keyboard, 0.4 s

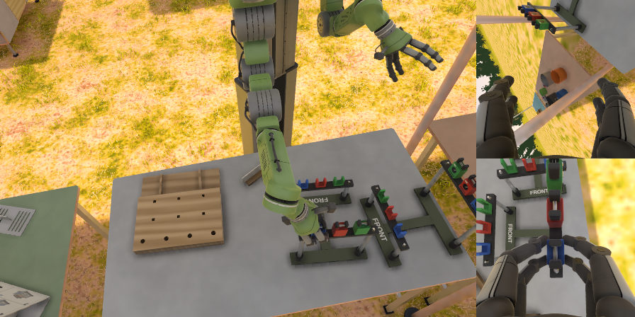R 153 890 363, 44 90 3, 6 0 -100, 18, tips 19 -17 146, 18 17 146, -18 17 146, -18 -17 145. L 509 726 829, 64 63 -45, -35 75 55, 126, tips 18 74 147, 18 -74 147, -18 -74 147, -18 74 147. Base. Camera 1139, -7 81 58, 100 9 0

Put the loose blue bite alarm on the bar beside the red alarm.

R> r14 s1 k1 z2 thumb 0 -25 11 index 0 35 17 middle 0 34 17 ring 0 -32 16 L> f1 s3
